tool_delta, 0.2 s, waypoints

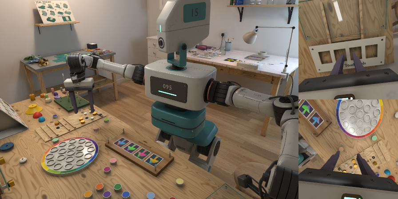R -344 489 923, 0 100 0, -100 0 -3, 71. L 255 582 284, 0 100 0, 80 -1 60, 34. Base. Camera 617, -1 43 90, 100 3 0

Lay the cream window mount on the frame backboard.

R500500500 L500500506 B500500500
